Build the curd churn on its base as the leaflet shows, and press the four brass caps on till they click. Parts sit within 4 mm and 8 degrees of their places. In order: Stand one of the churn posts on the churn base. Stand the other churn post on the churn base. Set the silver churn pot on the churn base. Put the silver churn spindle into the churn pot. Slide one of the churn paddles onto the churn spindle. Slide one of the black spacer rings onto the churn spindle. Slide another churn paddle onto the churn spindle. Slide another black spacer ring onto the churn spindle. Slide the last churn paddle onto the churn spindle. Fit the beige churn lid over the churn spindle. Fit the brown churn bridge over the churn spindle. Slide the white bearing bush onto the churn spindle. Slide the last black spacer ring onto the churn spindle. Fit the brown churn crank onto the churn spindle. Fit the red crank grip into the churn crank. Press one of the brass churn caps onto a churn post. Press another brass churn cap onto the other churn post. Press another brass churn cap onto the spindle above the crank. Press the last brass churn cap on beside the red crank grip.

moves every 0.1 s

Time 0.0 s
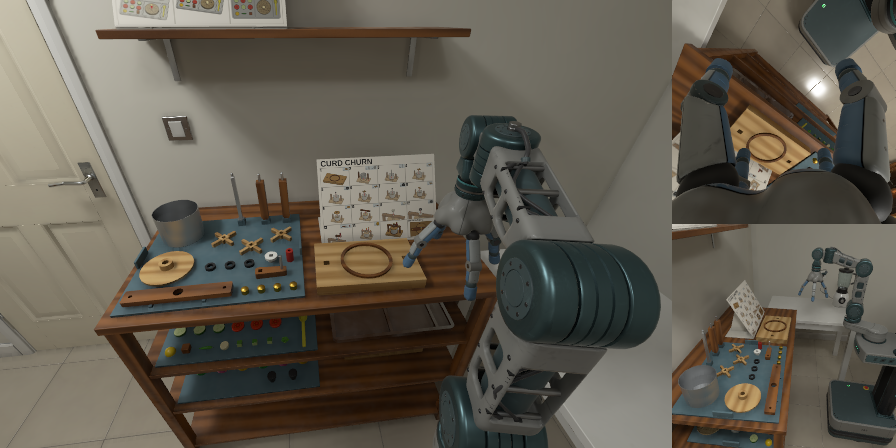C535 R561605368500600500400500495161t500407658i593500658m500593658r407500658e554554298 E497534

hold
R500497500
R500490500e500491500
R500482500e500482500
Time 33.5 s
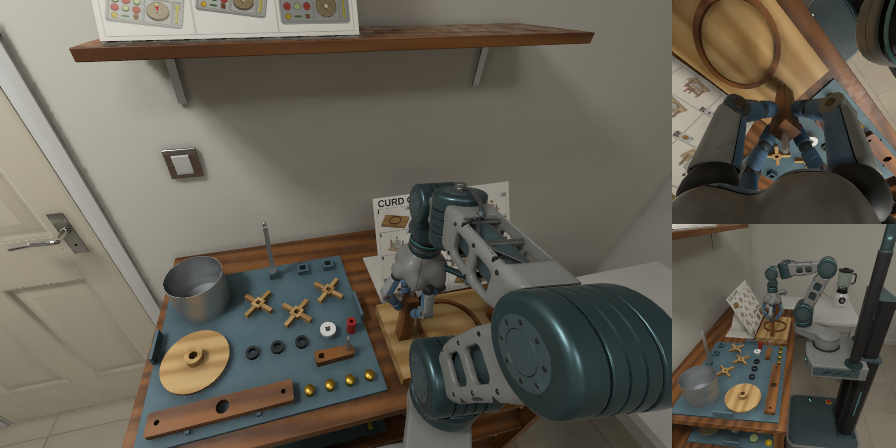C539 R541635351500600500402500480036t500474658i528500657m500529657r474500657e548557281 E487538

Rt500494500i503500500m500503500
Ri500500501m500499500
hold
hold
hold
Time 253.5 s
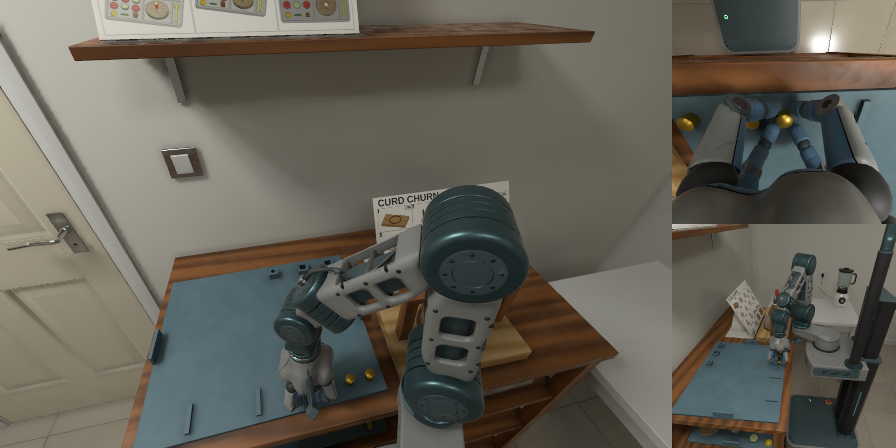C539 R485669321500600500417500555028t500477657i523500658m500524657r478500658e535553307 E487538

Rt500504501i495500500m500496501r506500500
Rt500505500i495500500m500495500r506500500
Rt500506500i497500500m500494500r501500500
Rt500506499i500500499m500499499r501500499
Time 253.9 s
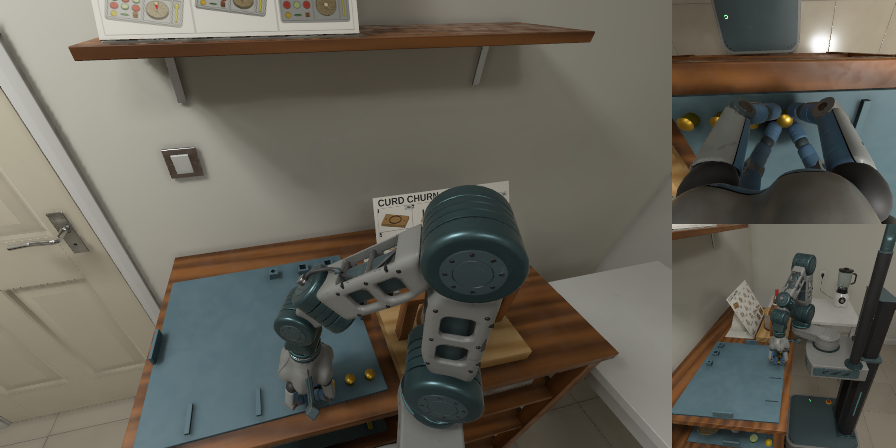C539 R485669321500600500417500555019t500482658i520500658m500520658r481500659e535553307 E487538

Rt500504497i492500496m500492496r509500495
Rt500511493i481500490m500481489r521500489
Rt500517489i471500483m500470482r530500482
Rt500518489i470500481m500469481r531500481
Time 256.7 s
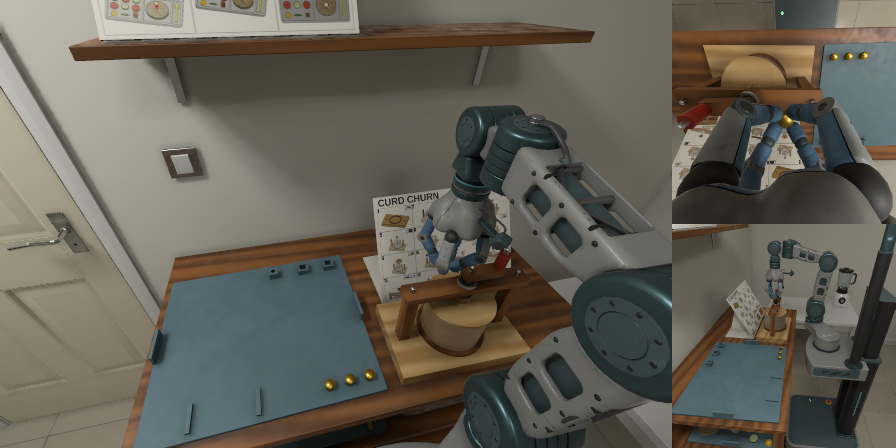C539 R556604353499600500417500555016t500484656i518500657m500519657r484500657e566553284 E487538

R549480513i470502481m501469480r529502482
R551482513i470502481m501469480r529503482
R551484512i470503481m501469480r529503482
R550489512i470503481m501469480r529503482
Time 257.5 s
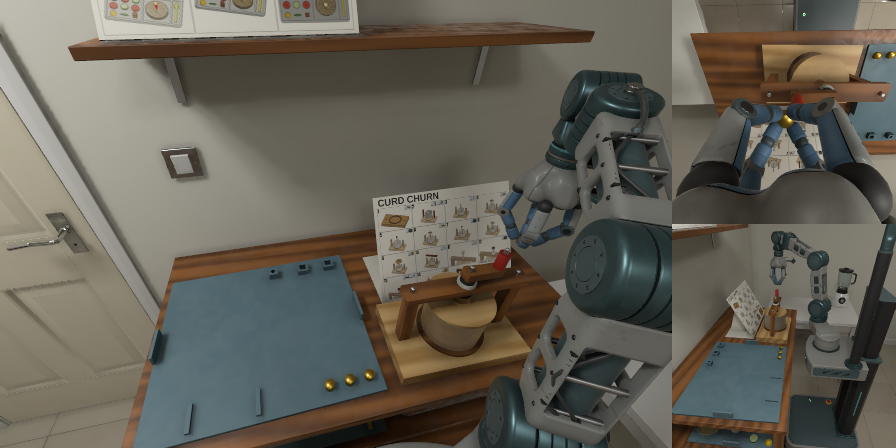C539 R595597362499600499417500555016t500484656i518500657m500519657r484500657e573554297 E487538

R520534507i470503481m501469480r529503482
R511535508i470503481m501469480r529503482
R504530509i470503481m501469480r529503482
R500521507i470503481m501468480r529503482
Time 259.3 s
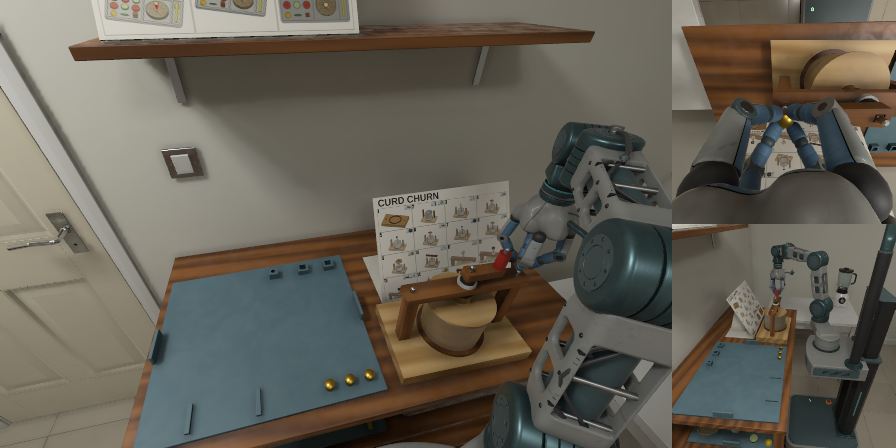C539 R602616365500600500417500555016t500484656i518500657m500519657r484500657e575554297 E487538

R501504496i470504481m501468479r529504482
R500504498i470504481m501468479r529504482
R500505500i470504481m501468479r529504482
R500506500i470504481m501468479r529504482
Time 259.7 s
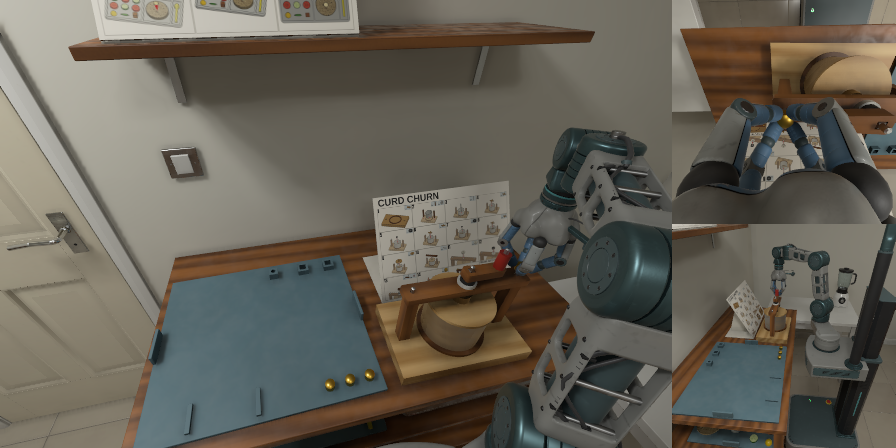C539 R602618363500600500417500555016t500484656i518500657m500519657r484500657e575554296 E487538

R500506500i470504481m501468479r529504482
R500505500i470504481m501468479r529504482
Ri470504481m501468479r529504482
Ri470504481m501468479r529504482
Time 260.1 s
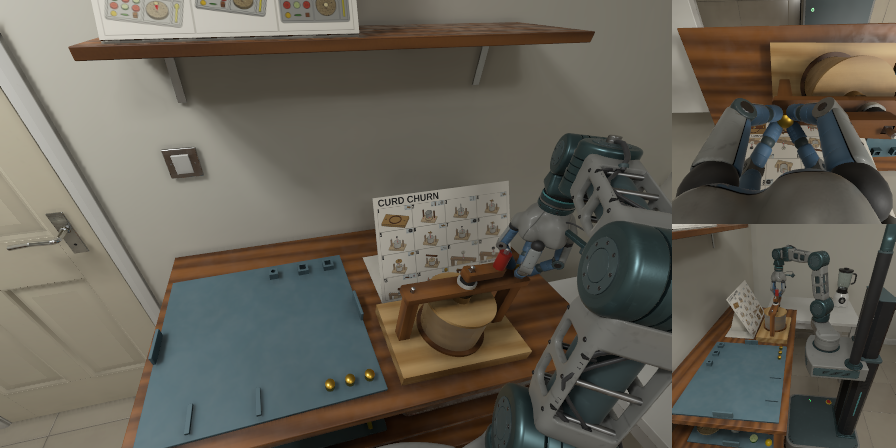C539 R602620363500600500417500555016t500484656i518500657m500519657r484500657e576554296 E487538

Ri470504481m501468479r529504482
Ri470504480m501468479r529504482
R500501500i470504480m501468479r529504482
R500504500t500514492i470504480m501468479r529504482
R500507500i470504481m501468479r529504482
R500508500i470504481m501468479r529504482
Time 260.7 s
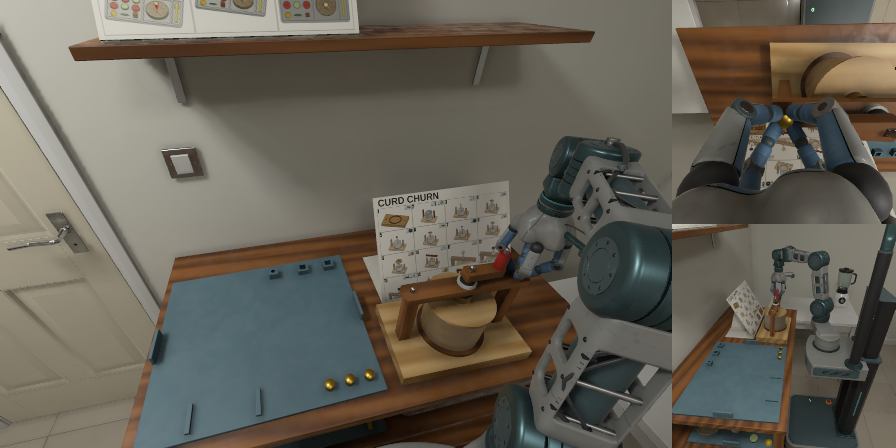C539 R602621363500600500417500555016t500484656i518500657m500519657r484500657e576554296 E487538

R500509500i470504480m501468479r529504482
Ri470504480m501468479r529504482
Rt500518490i471500482m500471482r530500481
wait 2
R500504500
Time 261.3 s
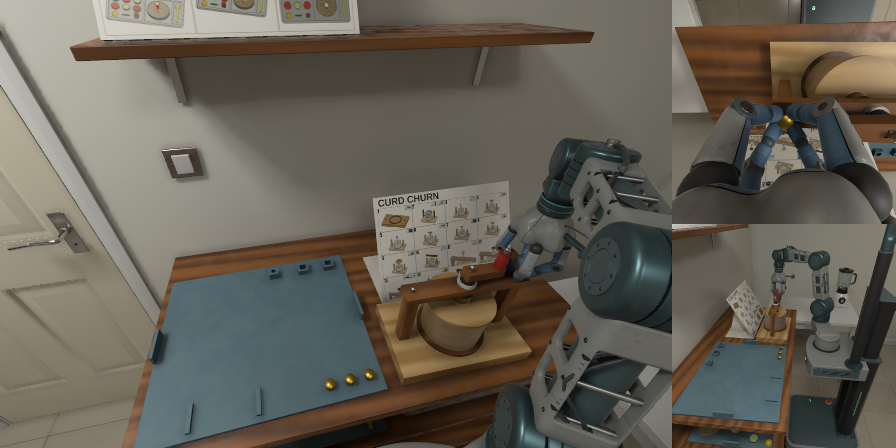C538 R602621364500600501417500555015t500484656i518500657m500519657r484500657e576554296 E487538

R500500500
R500498500
R500496500
R500496500
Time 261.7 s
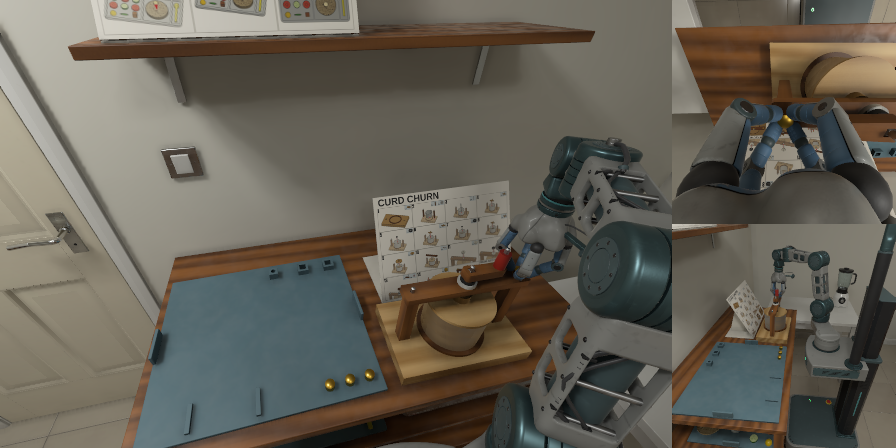C539 R602621363500600500417500555016t500484656i518500657m500519657r484500657e576554296 E487538

R500497500
hold
hold
R500497500
R500496500
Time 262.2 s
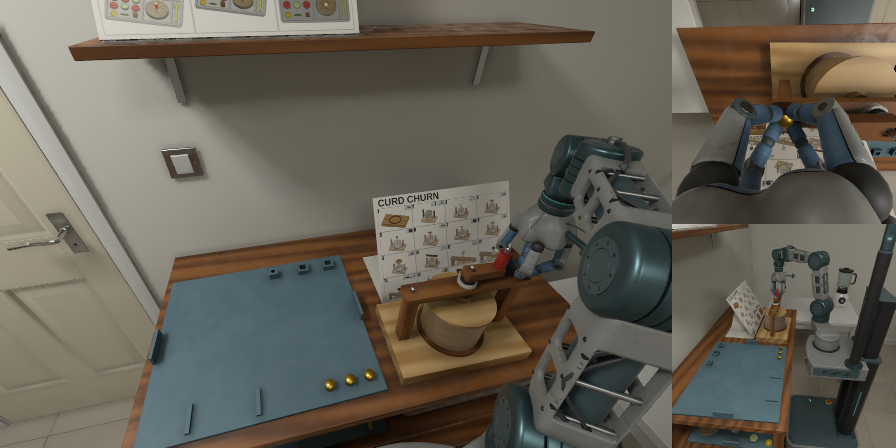C539 R602620363500600500417500555016t500484656i518500657m500519657r484500657e575554296 E487538

hold
hold
hold
R500502500t500509496i484500492m500484492r516500492
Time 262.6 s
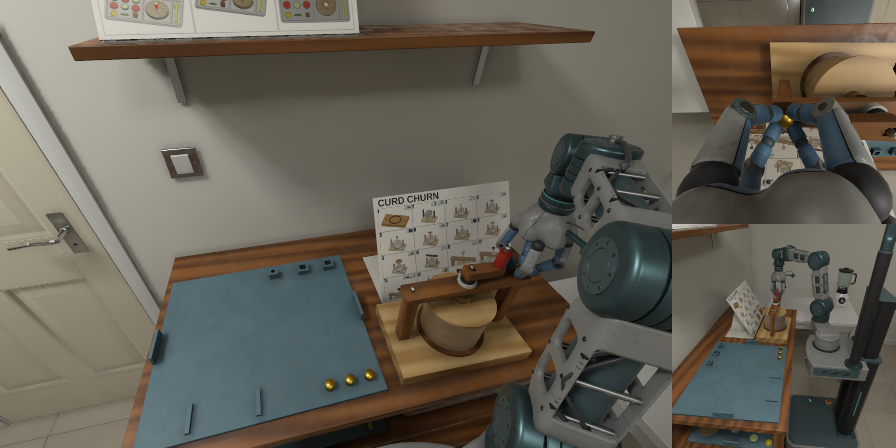C539 R602620363500600500417500555016t500484656i518500657m500519657r484500657e575554296 E487538

R500504500t500499500i499500500m500499500r499500500
R500504499t500498500i502500500m500502500r498500500
Rt500496500i504500500m500504500r496500500
Rt500493500i507500499m500507499r491500499
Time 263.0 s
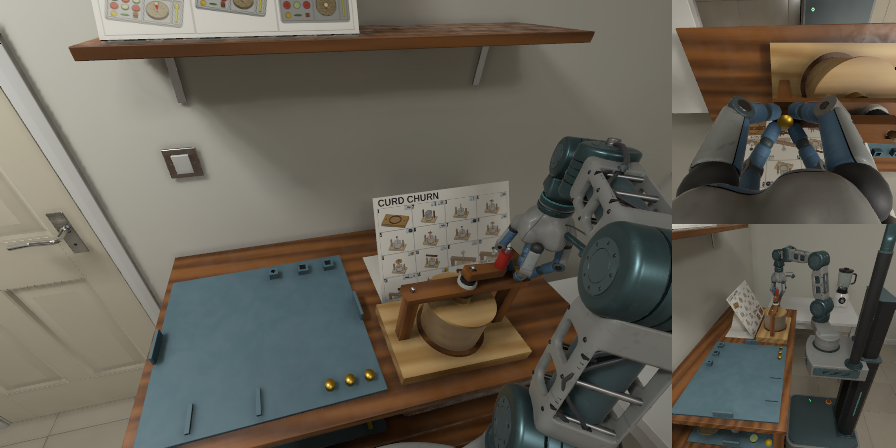C539 R602621363500600500417500555023t500481657i521500658m500522658r480500658e576554296 E487538

Rt500492500i507500499m500507499r491500499
Ri504500500m500503500r495500500
R500497500i502500500m500501500r497500500
R500489500t500498500r499500500
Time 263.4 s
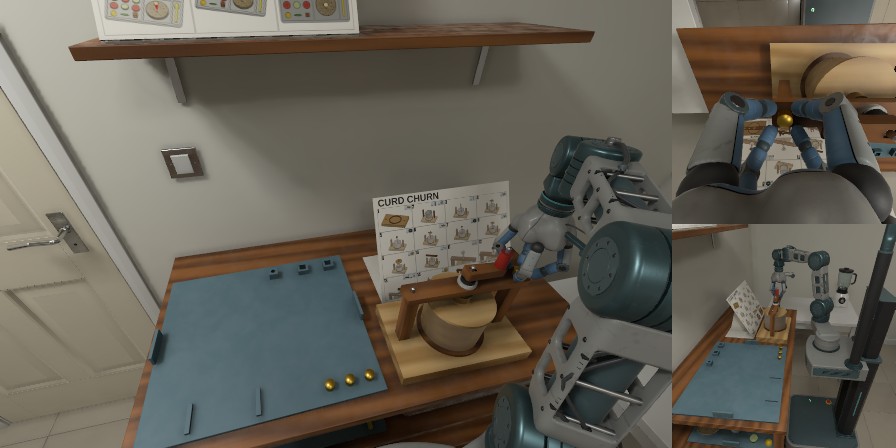C539 R602620363500600500417500555035t500474657i527500657m500527657r473500657e575554296 E487538

R500479501t500499501
R499467501
R497459501
R492459500
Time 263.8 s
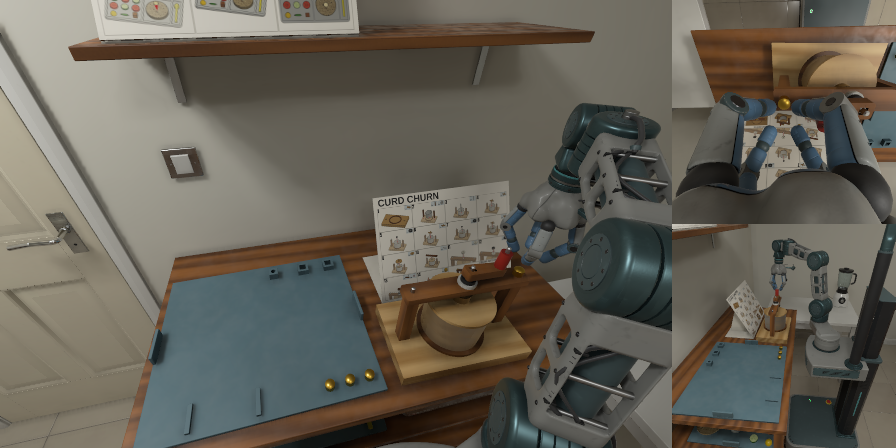C539 R601606364500600500417500555036t500473658i527500657m500527657r472500657e575554297 E487538

R485465499
R477474497
R469484495
R459494492
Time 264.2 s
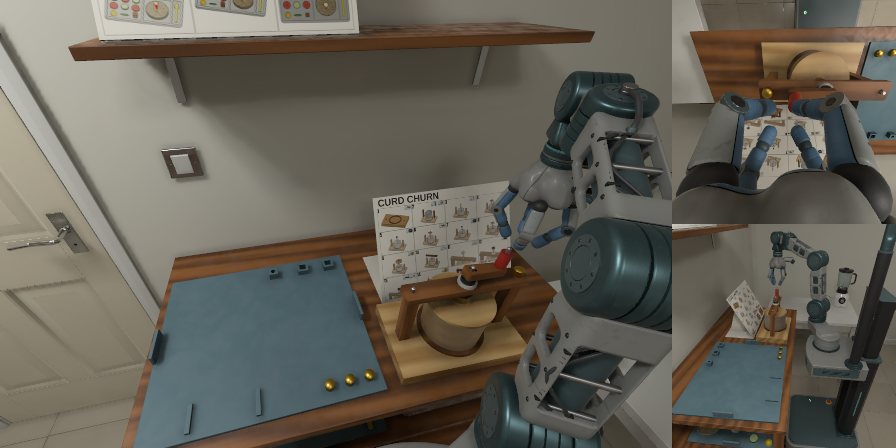C539 R590596362500600500417500556036t500473658i527500657m500527657r472500657e571553297 E487538

R451502490
R448508489
R448512488
R449514488
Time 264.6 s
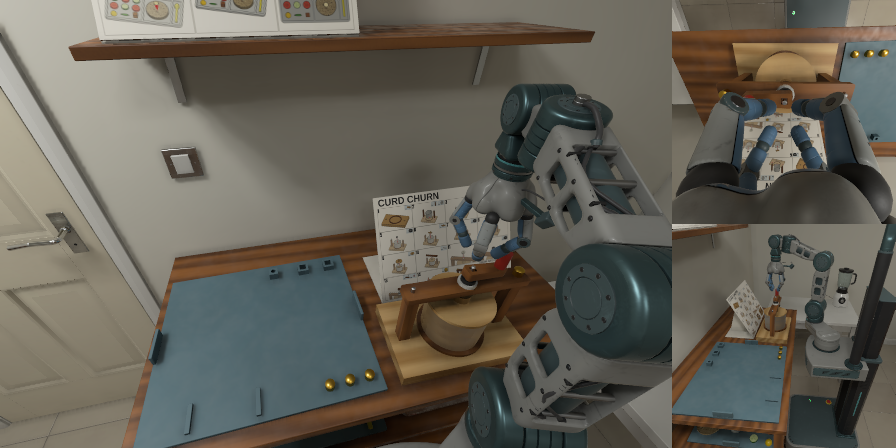C539 R569600357501600500417500555036t500473658i527500657m500527657r472500657e565552288 E487538

R449516488
R449517488
R449519488
R450520489e506503497
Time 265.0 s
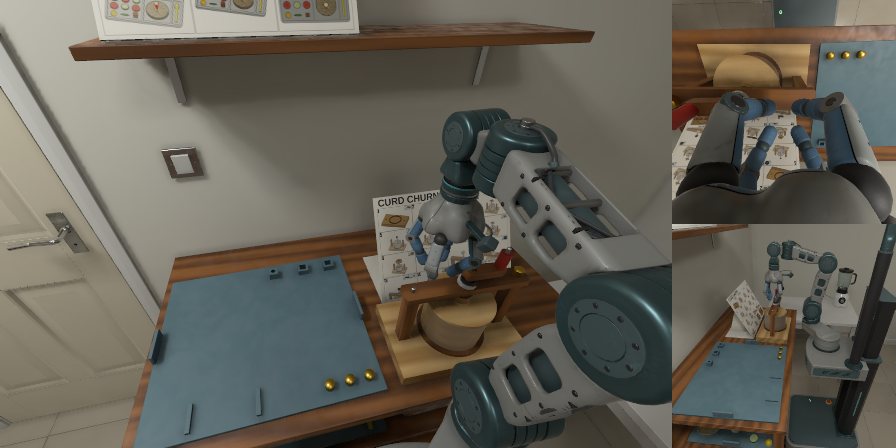C539 R547607352500600500417500555036t500473658i527500657m500527657r472500657e563554283 E487538

R451522490e511500504
R453525490e507500509
R453527491
R453529493
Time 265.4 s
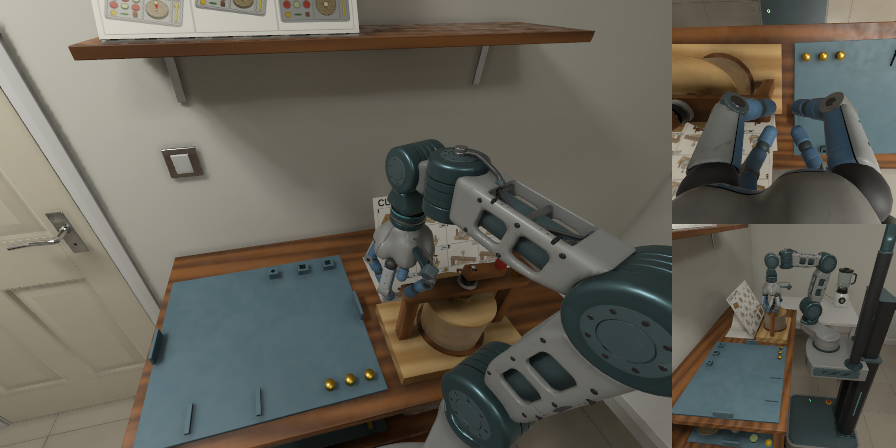C539 R527618348501600500417501556036t500473658i527500657m500527657r472500657e565554286 E487538

R456532494
R458535493
R460536491
R463537485
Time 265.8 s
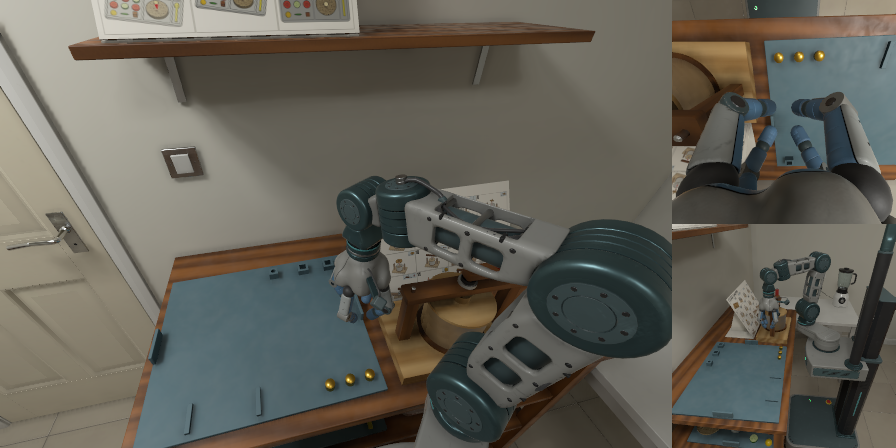C539 R510633344501600500417501555036t500473658i527500657m500527657r472500657e560553294 E487538

R466537479
R471535471
R477532465
R484530464
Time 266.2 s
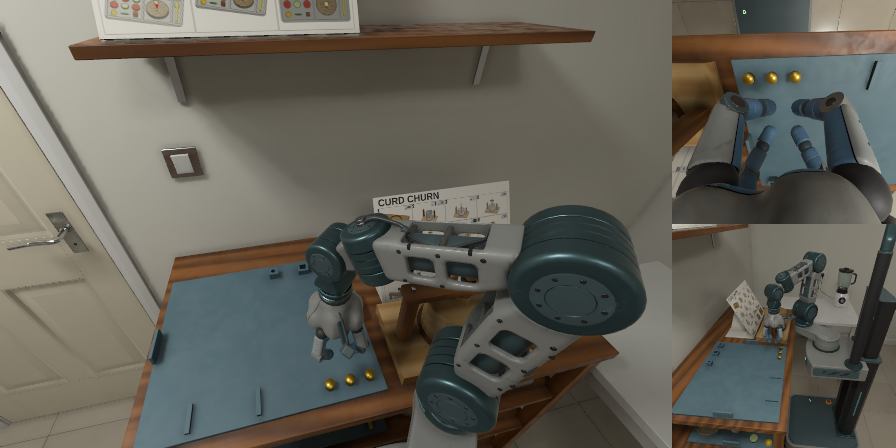C539 R499647332501600500417501555036t500473658i527500657m500527657r472500657e556553299 E487538

R489528469
R494525478
R497522487
R499516494
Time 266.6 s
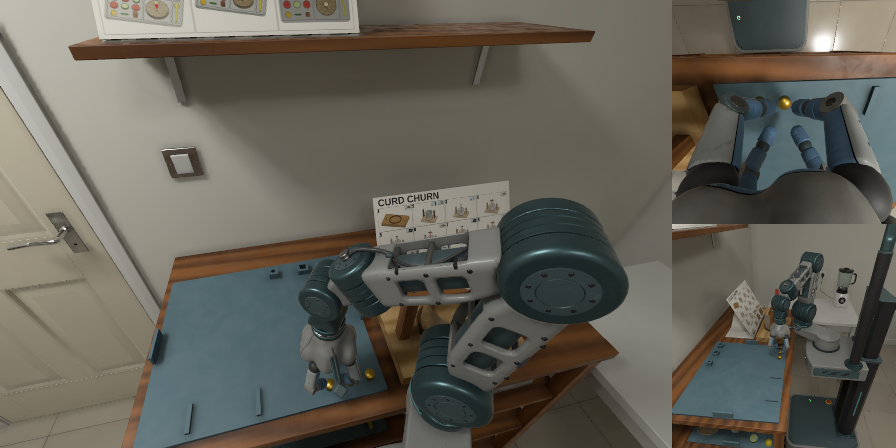C539 R496657324501600500417500555036t500473658i527500657m500527657r472500657e553553302 E487538

R499509498
R500505500
R500504500
R500503500
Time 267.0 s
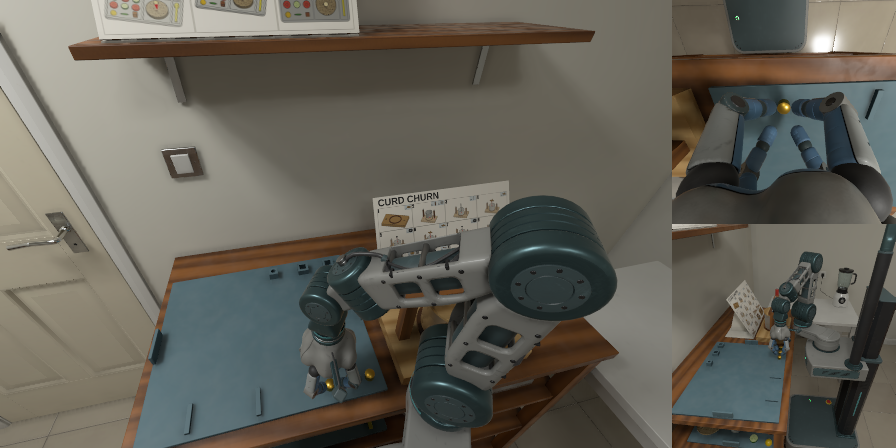C539 R496660323500600500417500555036t500473658i527500657m500527657r472500657e551553302 E487538

R500502500
hold
hold
R501506500
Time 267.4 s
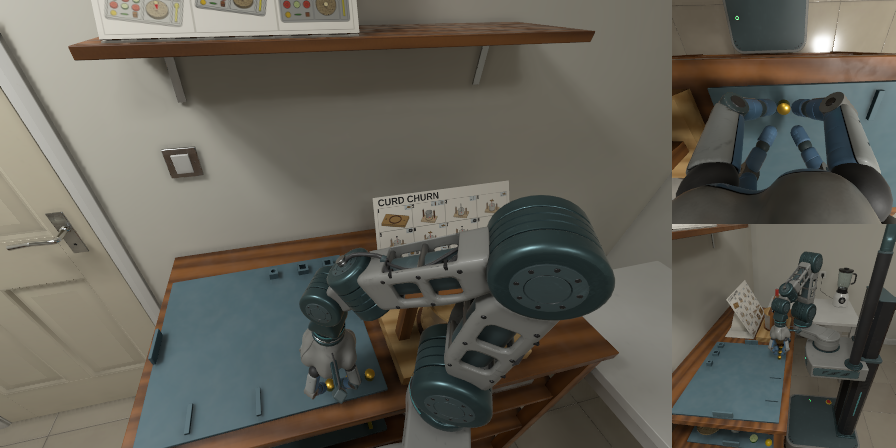C539 R496660324500600500417500555036t500473658i527500657m500527657r472500657e551553303 E487538

R501512500
R500516500
R500516500
R501513499
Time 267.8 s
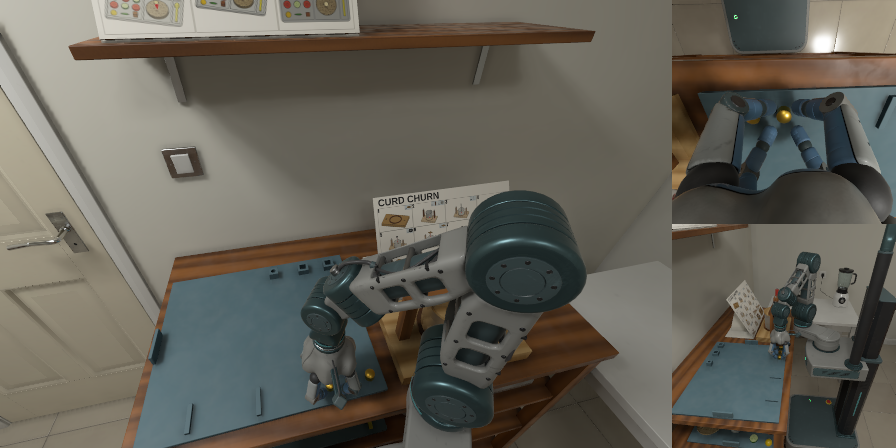C539 R497667323501600500417501555036t500473658i527500657m500527657r472500657e546552304 E487538

R501509499
R500505500
hold
hold
hold
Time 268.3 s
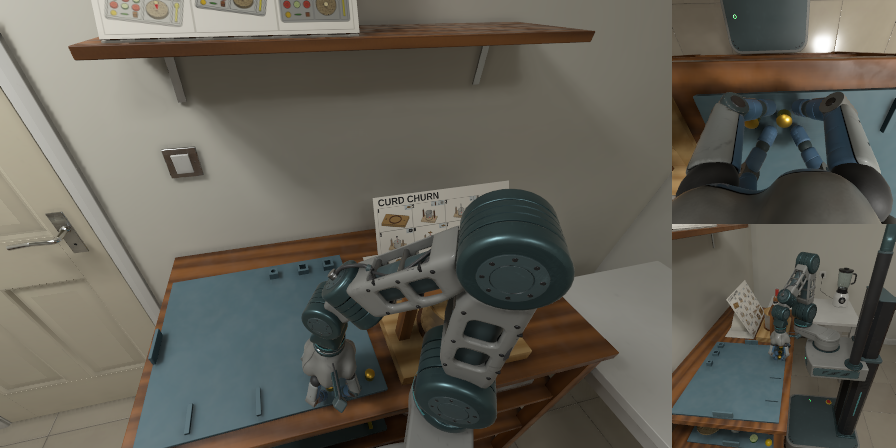C539 R496669323500600500417500555036t500473658i527500657m500527657r472500657e544552305 E487538

Rt500505500i496500500m500496500r504500500
hold
Rt500506499i496500500m500496500r504500500
Rt500506500i496500500m500495500r504500500
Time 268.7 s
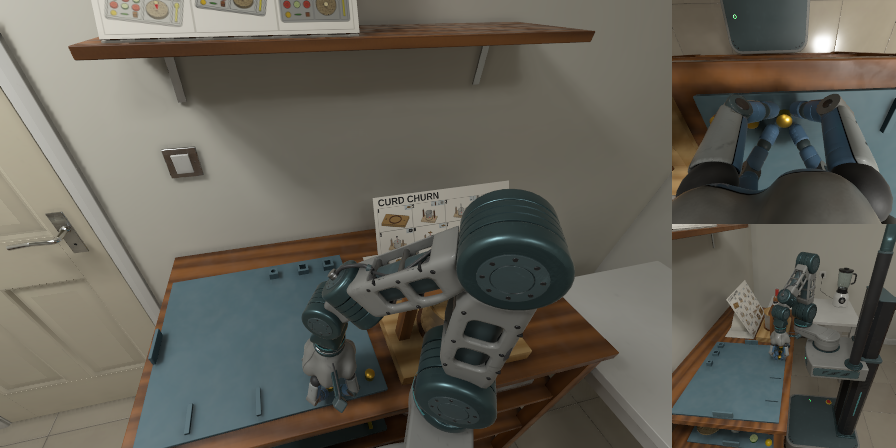C539 R496669323500600500417500555026t500479657i523500657m500523657r476500657e544552305 E487538

Rt500505500i496500500r504500500
Rt500505500i496500500m500495500r504500500
Rt500501500i496500500m500495500r504500500
Ri496500500m500501500r504500500
Rt500502499i499500500m500498499r501500500
Rt500510495i489500494m500487493r511500494
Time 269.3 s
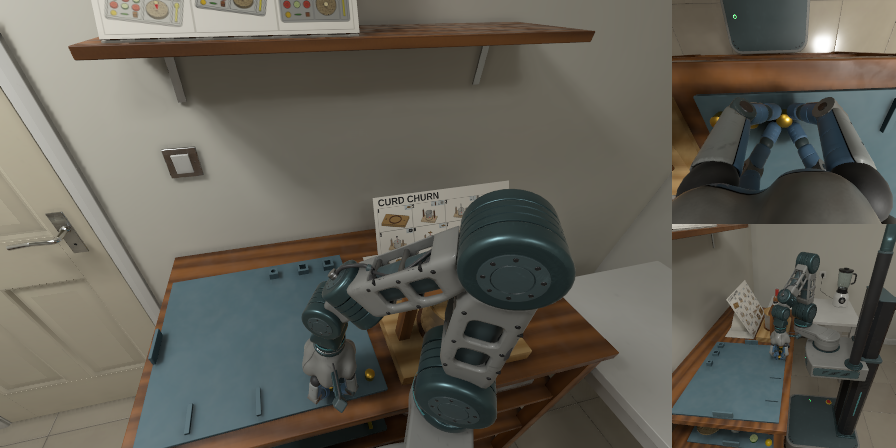C539 R496669323500600500417500555020t500482658i519500658m500521658r481500658e544552305 E487538

Rt500517491i478500487m500475486r522500487
Rt500520488i472500482m500469481r528500482
R500496500t500519489m500470482
R500489500
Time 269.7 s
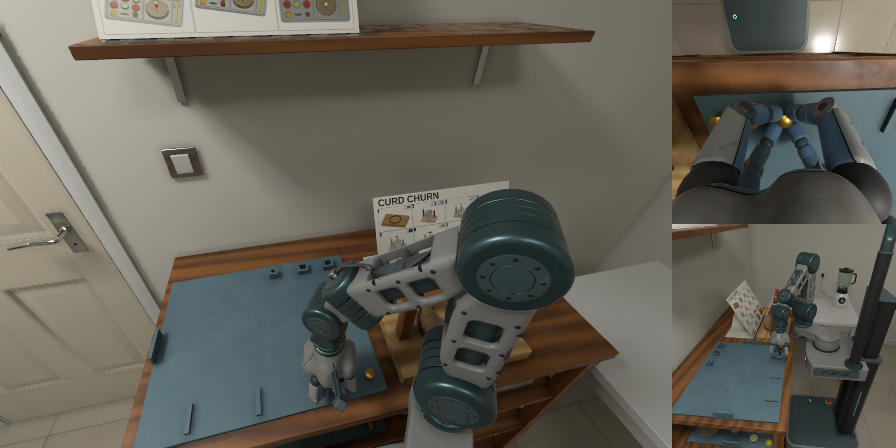C539 R497668323500600500417500555016t500484656i517500656m500519657r483500656e544552305 E487538

R500483502t500518490
R501479505
R502477514
R503478526
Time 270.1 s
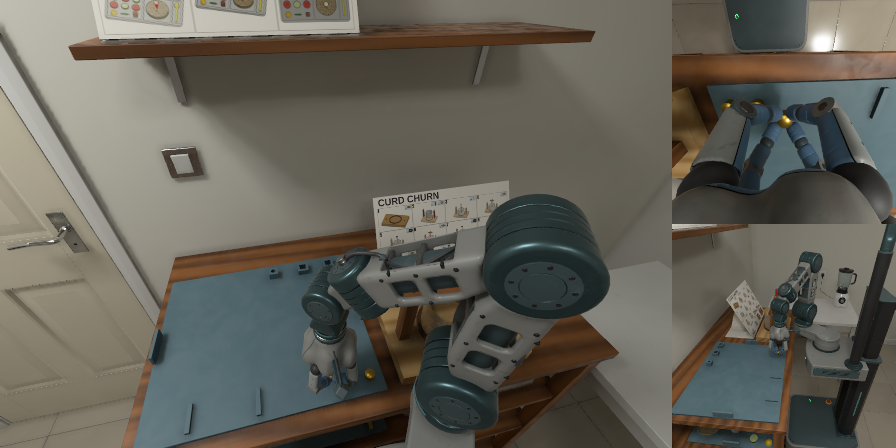C539 R497660326500600500417500555016t500484656i517500656m500519657r483500656e551552303 E487538

R507478532500500500500
R511476532
R517471527
R524465521e520500489
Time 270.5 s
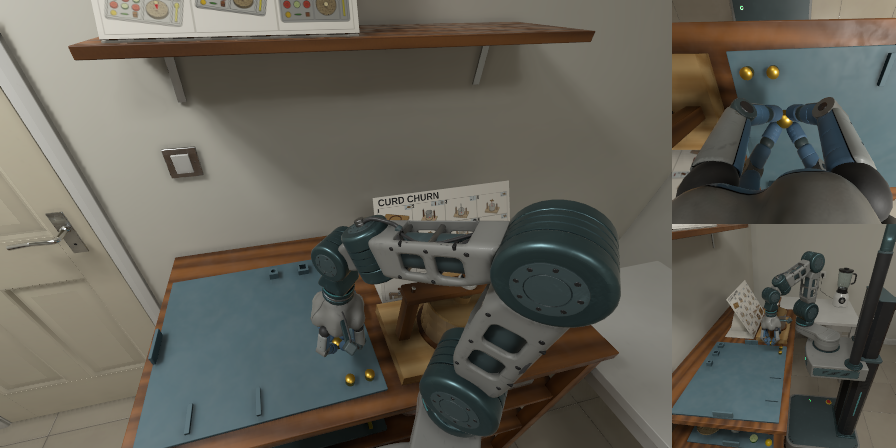C539 R501649339500600500417500555015t500484656i517500656m500519657r483500656e554552300 E487538

R528461515e523499486
R532460511
R531460511
R532460511
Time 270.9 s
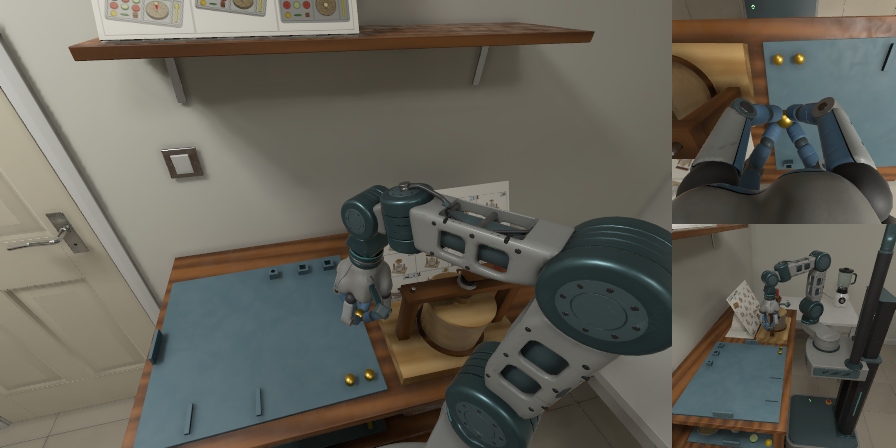C539 R514632345499600500417499555015t500484656i517500656m500519657r483500656e563552293 E487538

R535461509
R536463509
R534467509
R531471508
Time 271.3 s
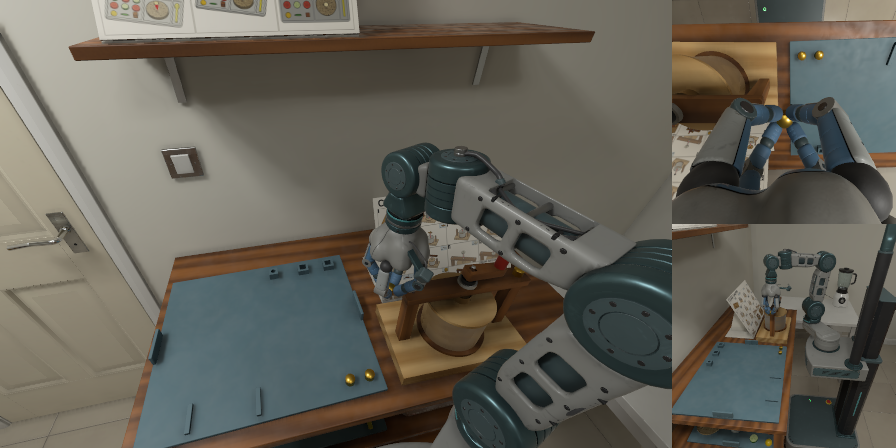C539 R529616349499600500417499555015t500484656i517500656m500519657r483500656e566553287 E487538

R527478507
R522486507
R516496507
R509505508
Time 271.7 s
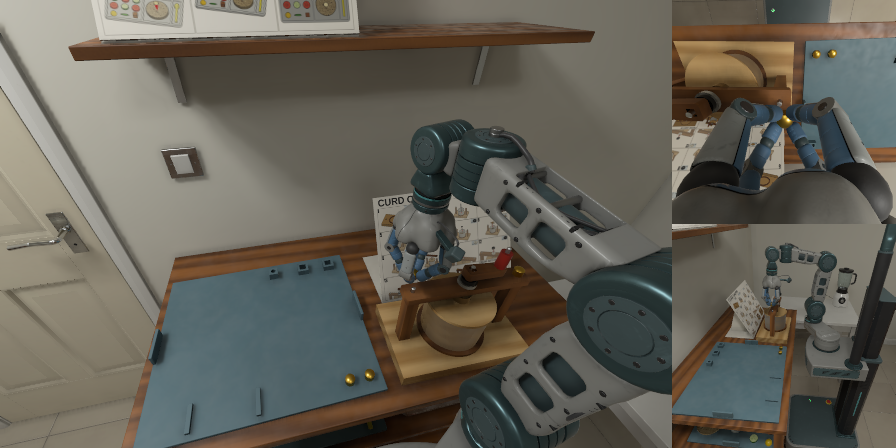C539 R539610352500600500417500555015t500484656i517500656m500519657r483500656e566553286 E487538

R503509508
R500508506
R499505503
R499504501
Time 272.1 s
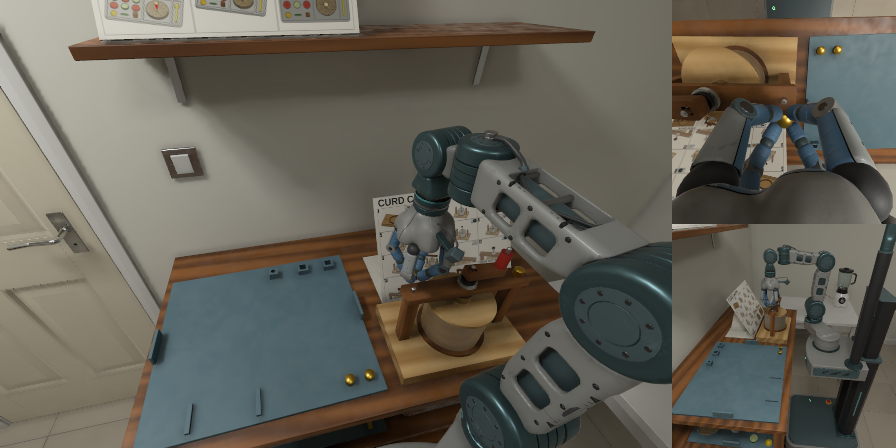C539 R540614354500600500417500555015t500484656i517500656m500519657r483500656e566553287 E487538

R500503501
R500502501
R500501501
hold
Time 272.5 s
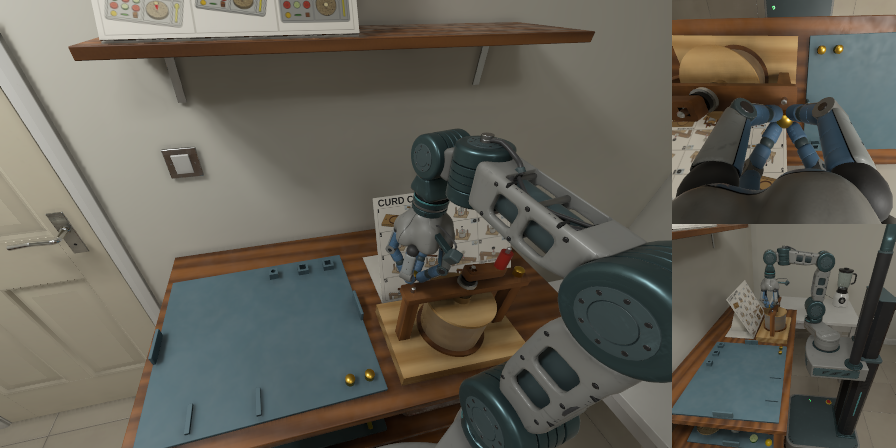C539 R540615355500600500417500555015t500484656i517500656m500519657r483500656e566552287 E487538

hold
Rt500517491i474501483m500470481r527501483
hold
R500501498
R501502495
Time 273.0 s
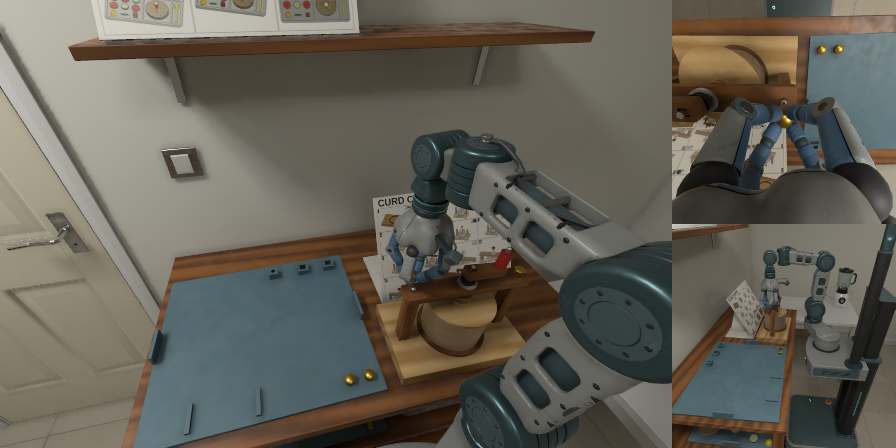C539 R540615354500600500417500555016t500484656i517500656m500519657r483500656e566552287 E487538

R502502492i474501483r527501483
R502503491i474501483r527501483
R502505493i474501483r527501483
R501505497i474501483r527501483
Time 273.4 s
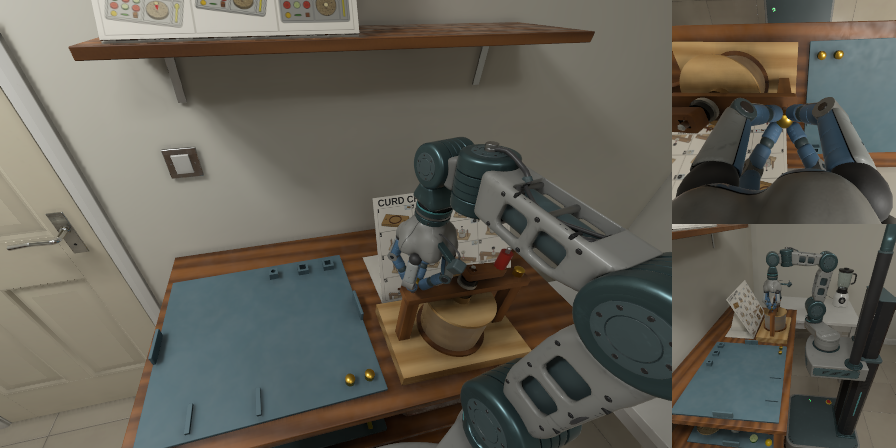C539 R541617351500600500417500555016t500484656i517500656m500519657r483500656e567553284 E487538

R500505499i474501483r527501483
R500505500i474501483r527501483
R500505500i474501483r527501483
R500506500i474501483r527501483
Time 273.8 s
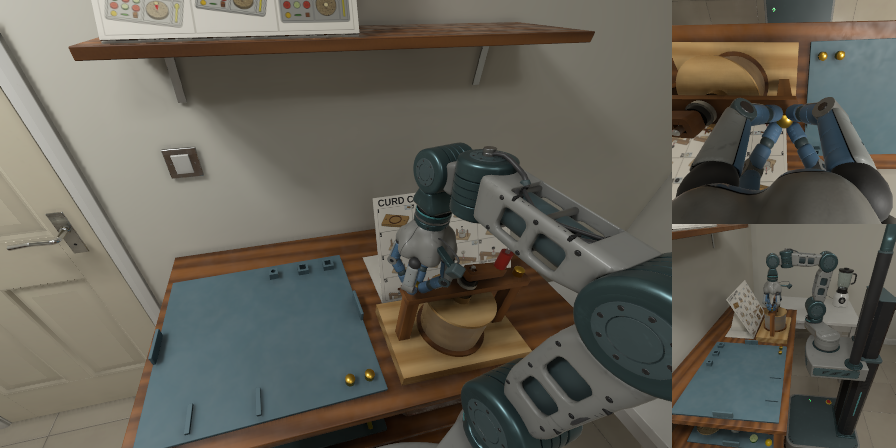C539 R541619351500600500417500555016t500484656i517500656m500519657r483500656e567553284 E487538

R500505500i474501483r527501483
Ri474501483r527501483
Ri474501483r527501483
Ri474502483r527502483
Ri474502483r527502483
R500501500i474502483r527502483
R500505500i474502483r527502483
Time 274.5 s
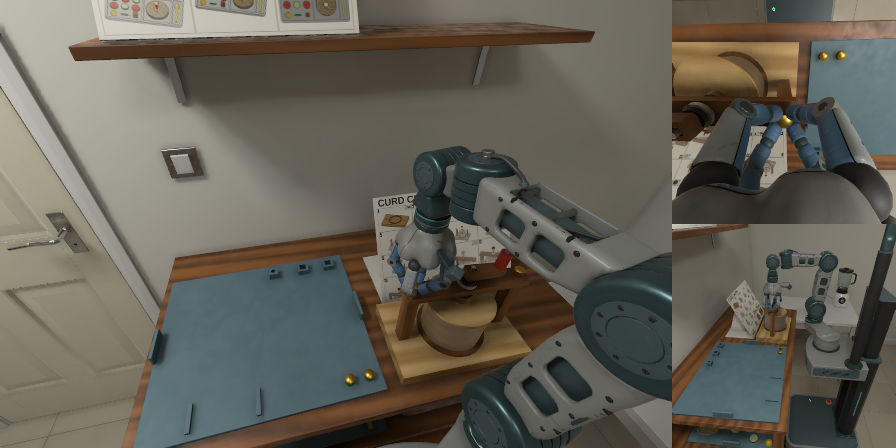C539 R541620351500600500417500555016t500484656i517500656m500519657r483500656e567553284 E487538

R500508500i474502483r527502483
R500508500i474502483r527502483
R500509500i474502483r527502482
Ri474502484r527502483
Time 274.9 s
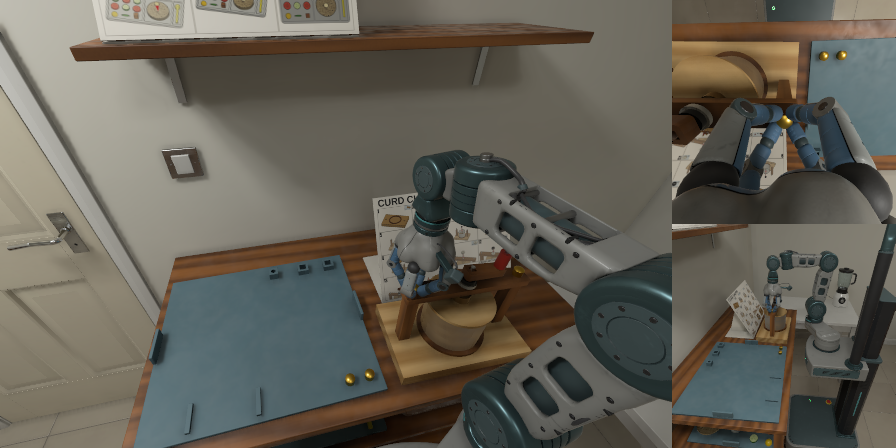C538 R540621351500600501417499555015t500484656i517500656m500518657r483500656e567553284 E487538

Rt500519490m500471483
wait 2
R500504501
R500500501
R500498501
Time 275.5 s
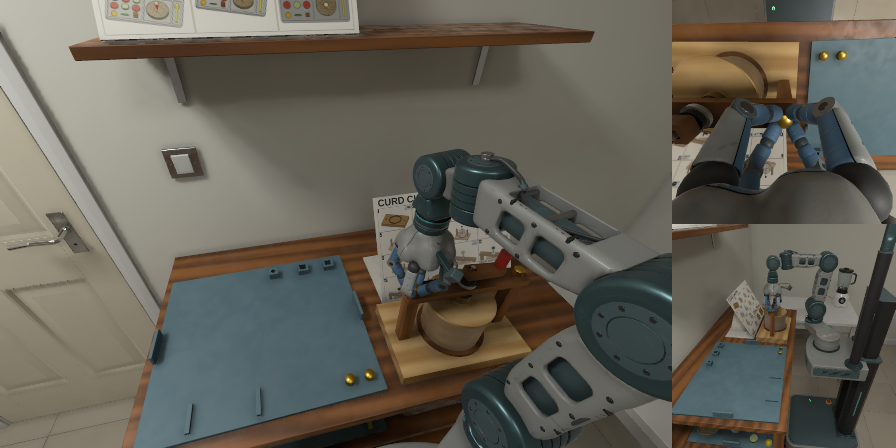C539 R540621351500600500417500555015t500484657i517500656m500519657r483500656e567553284 E487538

R500497500
R500496500
hold
hold
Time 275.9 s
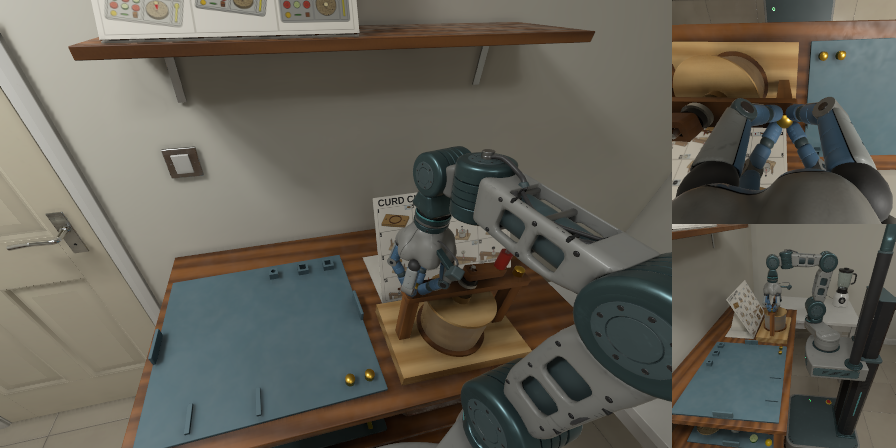C539 R541620351500600500417500555015t500484657i517500656m500519657r483500656e567553284 E487538

hold
R500501500t500512494i483500491m500481490r517500491
R500503500t500502499i497500499m500497499r503500499
Rt500498500i502500500m500502500r498500500
Rt500496500i504500500m500504500r496500500
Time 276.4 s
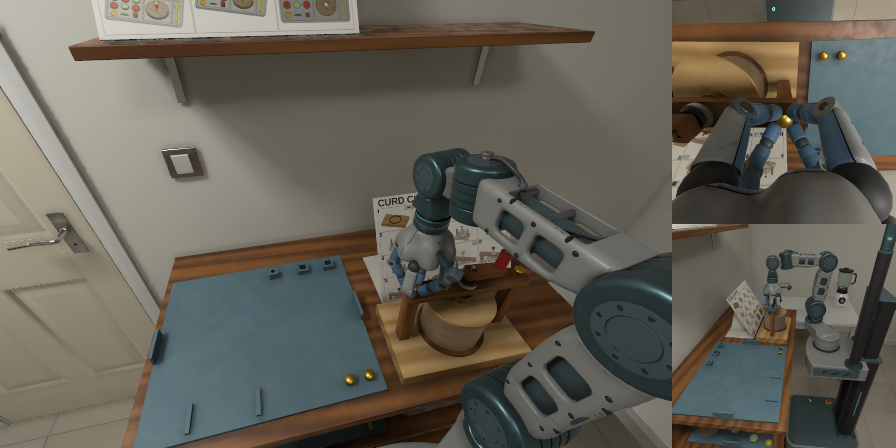C539 R541621351500600500417500555019t500483657i519500657m500520658r481500657e567553284 E487538

Rt500492500i507500500m500507500r493500500
Rt500491500i508500500m500507500r493500500
Rt500494500i505500500m500503499r496500500
R500497500i503500501m500502500r497500501
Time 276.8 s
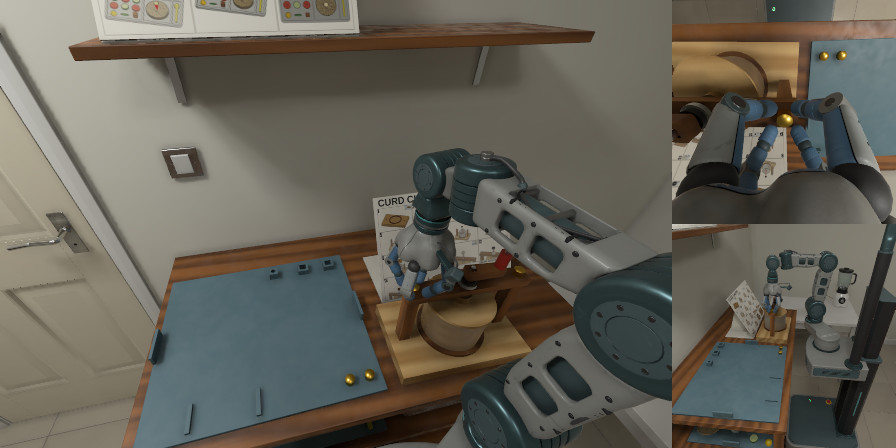C539 R541621351500600500417500555034t500474657i526500657m500527657r474500657e567553284 E487538

R500489500t500499500
R498482499
R494480498
R487485497
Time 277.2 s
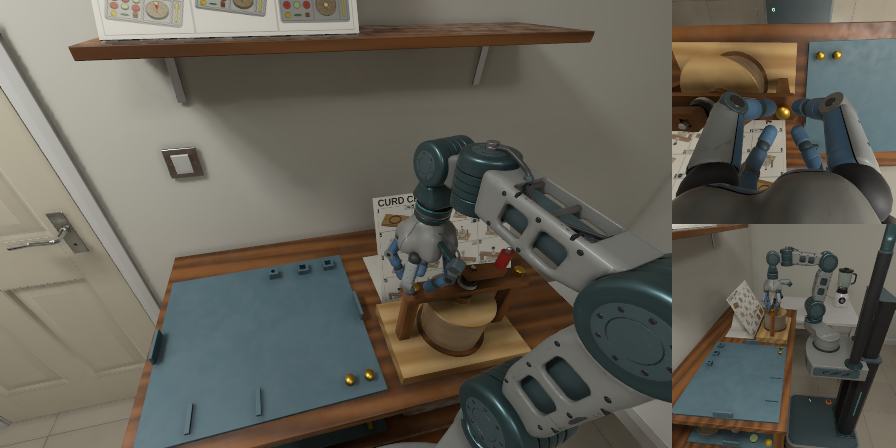C539 R539615351500600500417500555036t500473657i528500658m500527657r473500658e567553284 E487538

R477495496
R469506495
R465519494
R465530492
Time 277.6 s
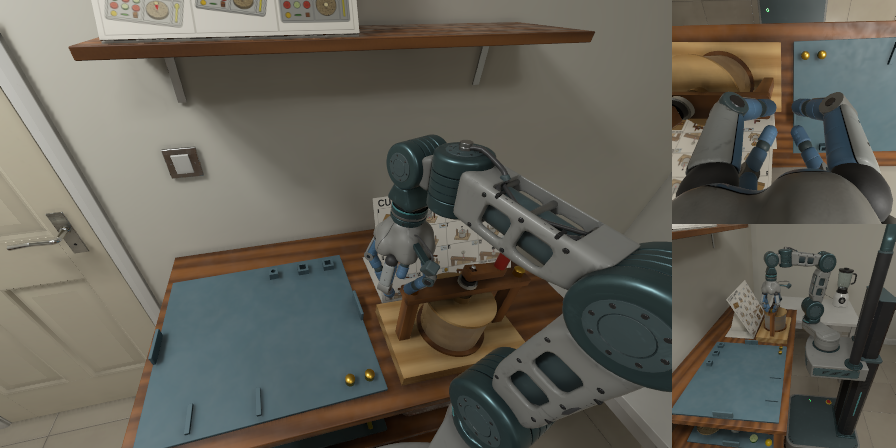C539 R528617349500600500417500555036t500473657i528500658m500527657r473500658e566553287 E487538

R468539491
R471545488
R474547485
R476545482
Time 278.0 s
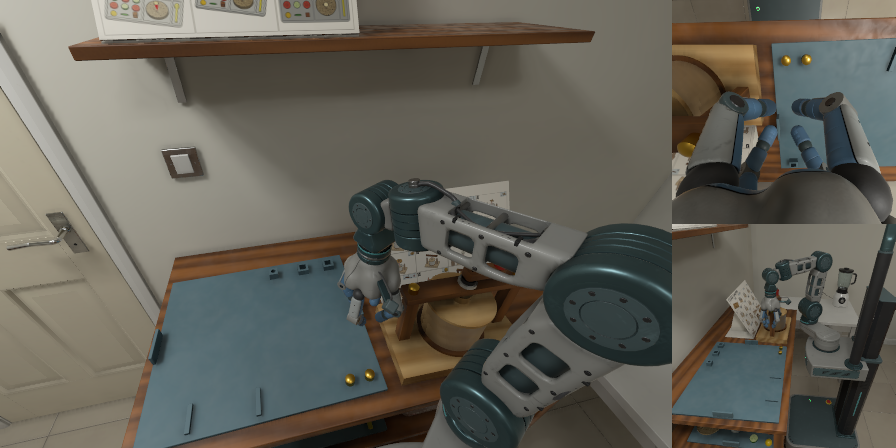C539 R515635344501600500417501555036t500473657i528500658m500528657r473500658e563553293 E487538

R480540478
R485534473
R490527468
R494523469
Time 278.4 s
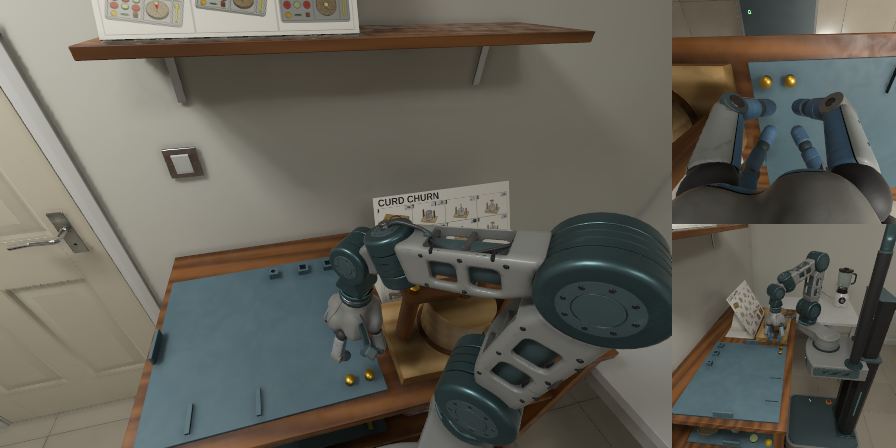C539 R508649333501600500417500555036t500473657i528500658m500528657r473500658e561553296 E487538

R498523477
R499521487e492498501
R500515495
R501510498
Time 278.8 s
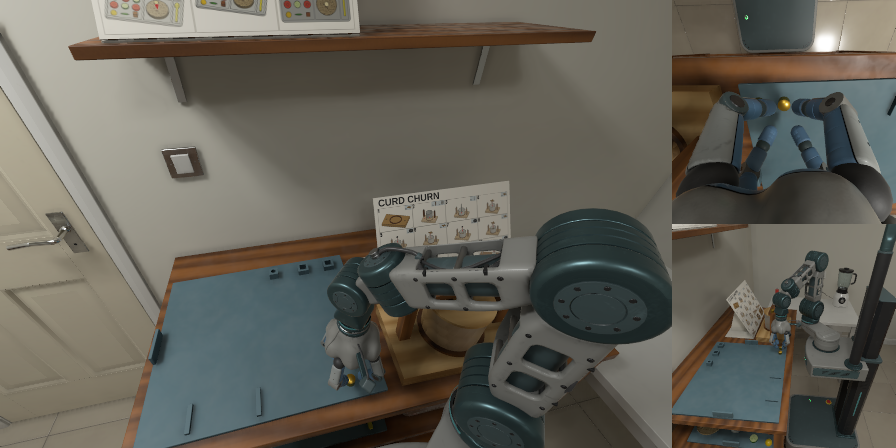C538 R507658326501600500417500555036t500473657i528500658m500528657r473500658e559552297 E487538

R499506501
R499504501
R501502500
R500502500
